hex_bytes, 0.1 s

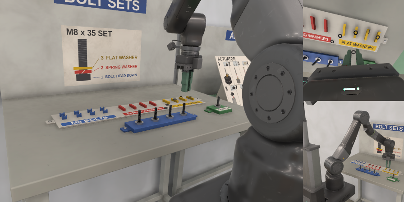R 139 184 804, 0 100 0, 64 0 77, 14. Base. Camera 1116, 2 29 96, 100 -6 0

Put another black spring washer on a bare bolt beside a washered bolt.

7BA6F27E37FD8007A3FFF800800800
